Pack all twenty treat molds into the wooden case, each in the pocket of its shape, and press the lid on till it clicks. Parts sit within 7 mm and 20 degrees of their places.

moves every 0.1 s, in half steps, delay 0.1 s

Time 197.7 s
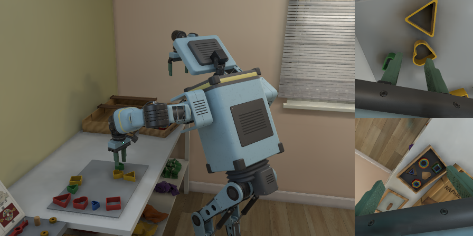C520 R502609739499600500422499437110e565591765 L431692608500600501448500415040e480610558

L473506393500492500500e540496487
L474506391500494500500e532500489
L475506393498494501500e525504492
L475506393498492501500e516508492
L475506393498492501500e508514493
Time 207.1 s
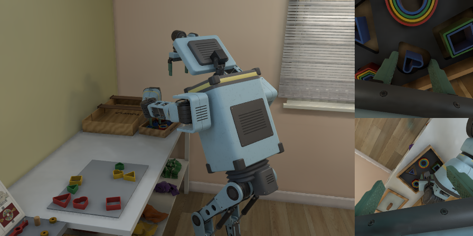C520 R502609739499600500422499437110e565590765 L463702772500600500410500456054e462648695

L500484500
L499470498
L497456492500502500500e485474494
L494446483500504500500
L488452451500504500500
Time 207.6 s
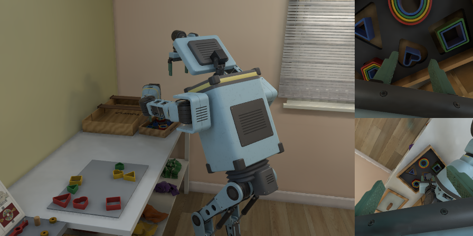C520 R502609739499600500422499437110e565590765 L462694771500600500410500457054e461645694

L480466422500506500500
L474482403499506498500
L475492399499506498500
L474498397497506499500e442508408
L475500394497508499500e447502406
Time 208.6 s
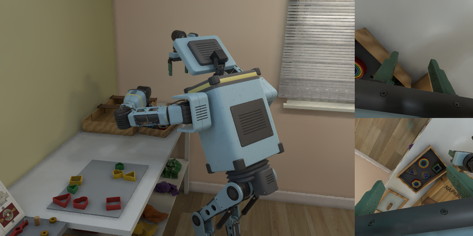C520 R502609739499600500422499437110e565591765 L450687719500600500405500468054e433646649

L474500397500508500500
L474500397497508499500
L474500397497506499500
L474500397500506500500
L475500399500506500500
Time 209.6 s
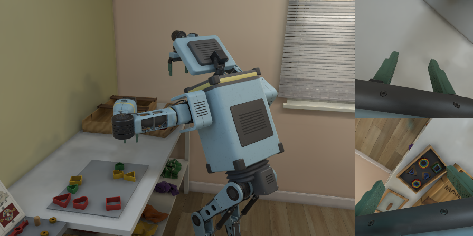C520 R502609739499600500422499437110e565591765 L437687662500600500402500481054e442634588

L472502398500506500500e568456420
L474508397500506500500e571462428
L475514401500506500500e568466439
L477526413498506501500e555472456
L483534430498506501500
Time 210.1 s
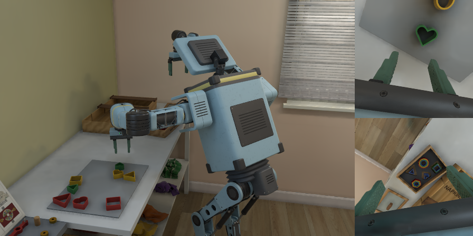C520 R502609738499600500422499437110e565590765 L430689634500600500401500487054e461622567

L487534456500506500500
L496530480
L498518494
hold
L500500500
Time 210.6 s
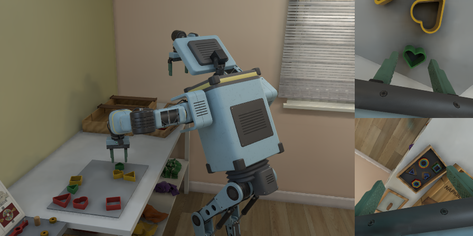C520 R502609739499600500422499437110e565590765 L428697626500600500400500490054e466619563

hold
hold
L498508501
L498516501500502500500
L499522503
L500524500
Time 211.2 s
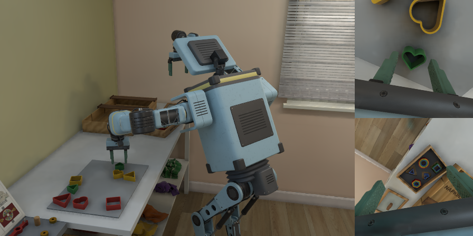C520 R502609739499600500422499437110e565590765 L428699626500600500400500491054e465619564

L500520500
L500514500
hold
hold
hold
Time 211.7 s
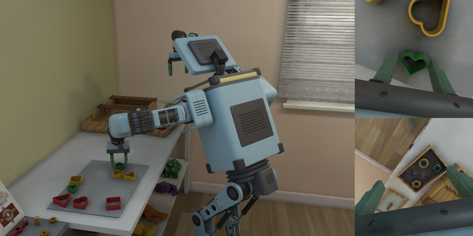C520 R502609739499600500422499437110e565590765 L427703626500600500400500491054e464620565

L500500500500500500486
hold
hold
hold
L500492500
L500478500
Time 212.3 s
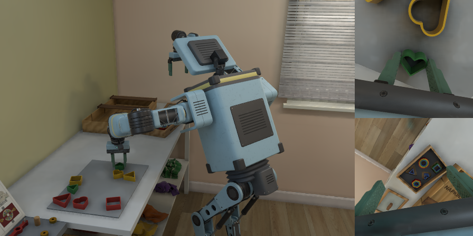C520 R502609739499600500422499437110e565590765 L428703626500600500400500491046e464620565

L501462504500504500500
L501444510500508500500e508504493
L506442530500518500500
L514454561500528500500
L522470585500534500500
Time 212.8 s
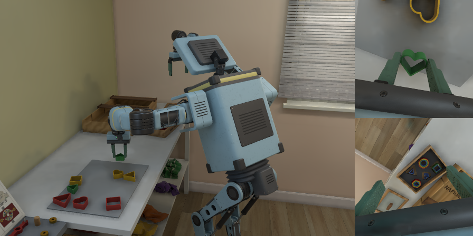C520 R502609738499600500422499437110e565590765 L429690631500600500400500501046e465620564

L525482599500538500500
L524494602500540500500
L524500604500540500500
L526500603500540500500
L526500603502540499500
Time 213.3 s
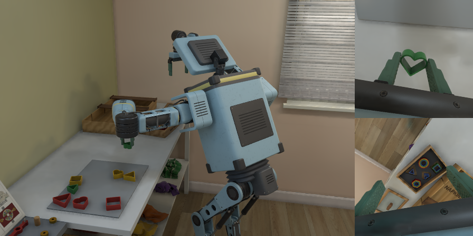C520 R502609739499600500422500437110e565590765 L435687658500600499407500537046e447629580

L526500603502542499500
L526500603500540500500
L526500603500540500500e464534607
L524502602500540500500e474524610
L526500603500542500500e482522609
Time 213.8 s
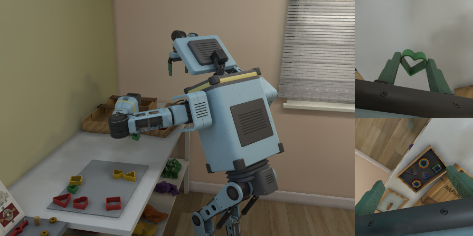C520 R502609739499600500422500437110e565590765 L441687687500600500428501570046e434641608

L526500603502542499500e491518611
L526500603503540501500
L525502601501540502500
L526500603500540500500
L525500601502540499500
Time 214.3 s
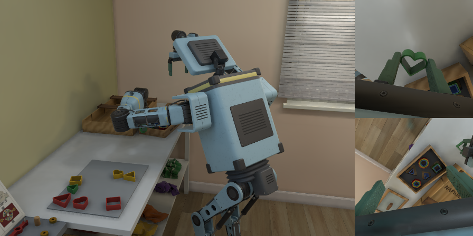C520 R502609739499600500422500437110e565591764 L448687715500600499461501592046e431646639

L526500603503540501500
L524500604503540501500
L524500602502540499500
L524502602502540499500
L525504601501540502500e552480592
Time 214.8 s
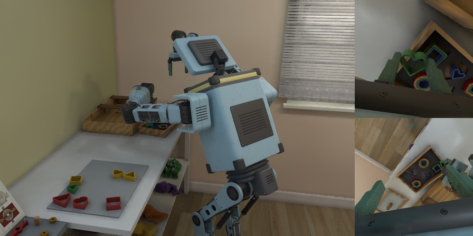C520 R502609739499600500422500437110e565591764 L455687744501600499499501600046e439646667

L526504603503542501500
L524506597503538501500
L518512587502532499500
L514516567502522499500
L508520544503514501500
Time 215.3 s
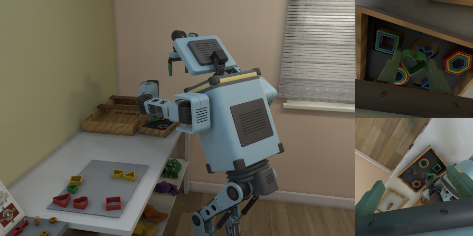C520 R502609739499600500422500437110e565591764 L461689770501600499533500594046e456641691

L503518520501508502500
hold
L498502501
hold
hold
L500506500
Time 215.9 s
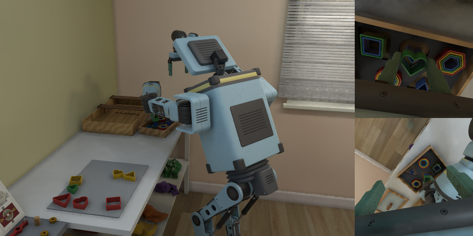C520 R502609739499600500422500437110e565591764 L462692774500600500538500593046e463641697

L500514500500498500500
L500516500
L500514500
L500512500
L500512500
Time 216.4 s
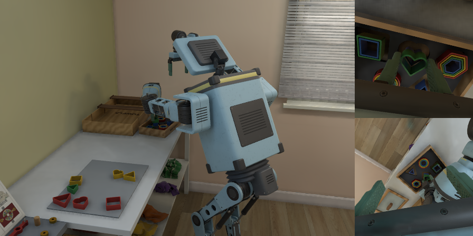C520 R502609739499600500422499437110e565591765 L462695774500600500537500593046e463643697

L500514500
L500520500
L500522500
L500522500500502500500
L500514500
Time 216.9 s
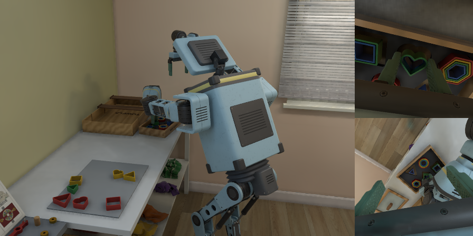C520 R502609739499600500422499437110e565591765 L462700774500600499537501593046e464645697

hold
hold
L500502500500500500510
L500502500500500500507
hold
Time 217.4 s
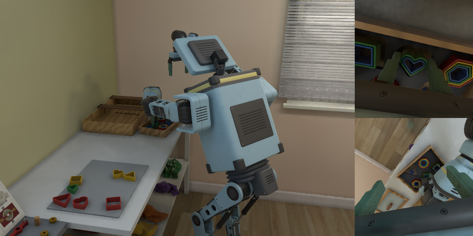C520 R502609739499600500422499437110e565591765 L462701774500600500538500593054e464646697

hold
L500490500
L500476500
L499460496500498500500
L496448487500496500500
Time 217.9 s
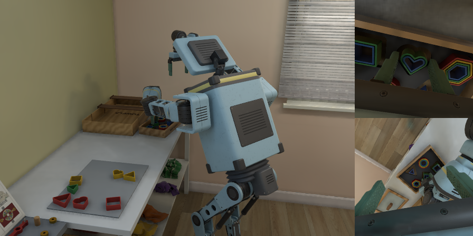C520 R502609739499600500422499437110e565591765 L462699774500600500538500593053e464645697

L488448464500494500500e455478467
L478460434500492500500e431488439
L470476411500490500500
L468490397499488498500
L466496393499488498500
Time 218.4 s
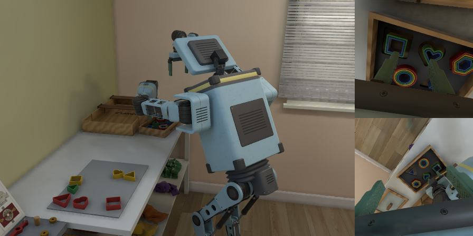C520 R502609739499600500422499437110e565590765 L458688760499600500532500595053e450642684

L465500396497490499500
L465500396497490499500
L466502393499488498500e457500398
L465500396500488500500
L465500396498490501500
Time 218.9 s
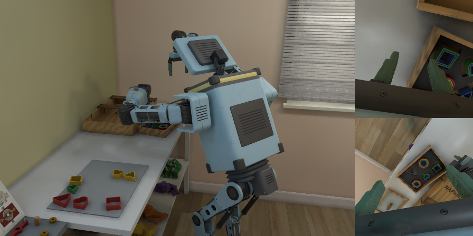C520 R502609739499600500422499437110e565590765 L449687732500600500521500598053e435644657

L465502396497490499500
L463500396499490498500
L461500397499490498500
L462500399500488500500
L462502399498488501500
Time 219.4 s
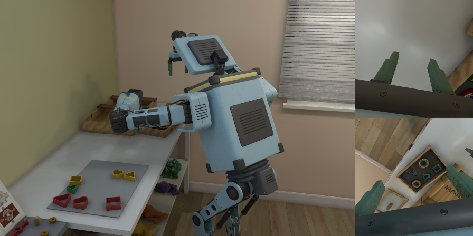C520 R502609739499600500422499437110e565590765 L439687703500600500512500599053e431643627

L462500399497490499500
L461500397499490498500
L459500398500490500500
L460498400500488500500
L461500401500488500500
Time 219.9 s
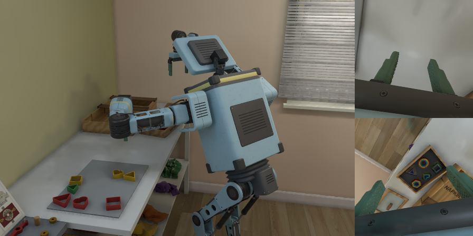C520 R502609739499600500422499437110e565590765 L429687674500600500501500600053e437637598

L458500400500490500500
L456500399498490501500
L456500401498488501500e547472438
L456500401500488500500e549478444
L456500401500490500500e547480451
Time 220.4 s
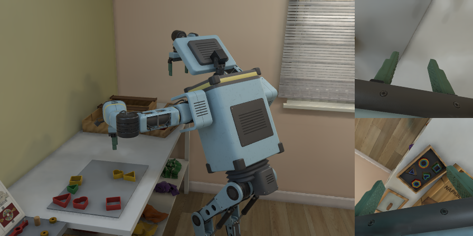C520 R502609739499600500422499437110e565590765 L418687647500600500490500600053e450628577

L456500399500490500500
L454500400500490500500
L454500401498490501500
L452500402498488501500
L455500403500488500500e520496485
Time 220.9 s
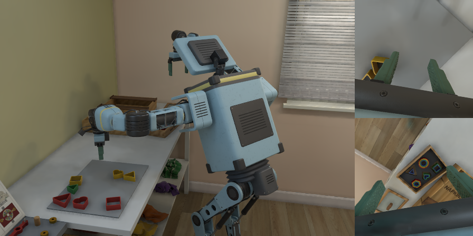C520 R502609739499600500422499437110e565590765 L406687619500600500480500598053e461622567

L454500400500490500500e513502489
L452500402498490501500
L453504404498488501500
L453510404498488501500
L456518412499490503500
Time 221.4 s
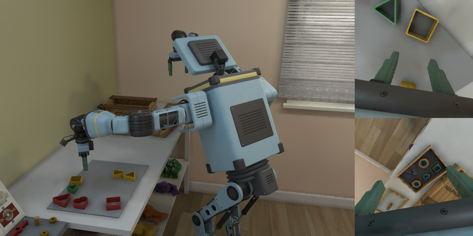C520 R502609739499600500422499437110e565590765 L393687591501600500470500595053e464622565

L461530420501490502500
L472536442500490500500
L484534470498494501500
L494524489498496501500
L499510498
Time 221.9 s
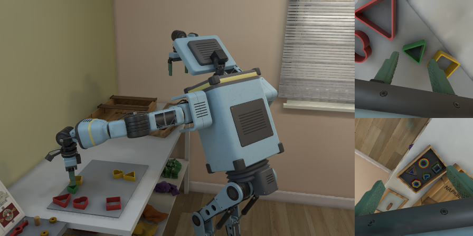C520 R502609738499600500422499437110e565591765 L384695573500600500462500592053e459624568

hold
hold
hold
L500510500
L501520497
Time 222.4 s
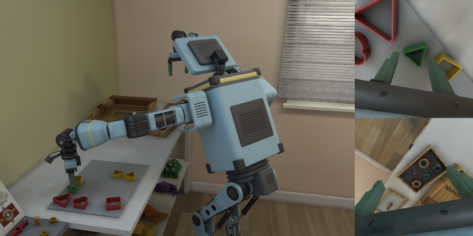C520 R502609739499600500422499437110e565591765 L384697573500600500461500592053e459625568

L501524497
L502522499
L501520502
L501514502
L500508500
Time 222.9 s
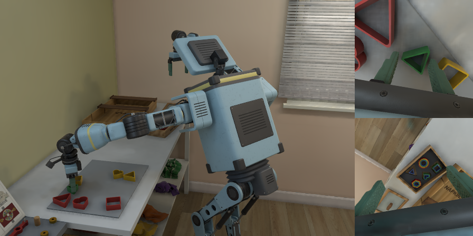C520 R502609739499600500422499437110e565591765 L385702573500600500461500592053e458626569

hold
hold
hold
L500498500500500500484
hold
L500500500
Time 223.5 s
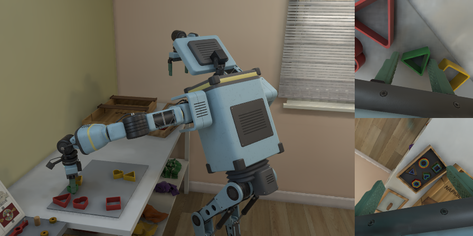C520 R502609739499600500422499437110e565591765 L385703573500600500461500592045e458626569

hold
L500492500
L500478500
L501460504
L505444509500502500500e513492489
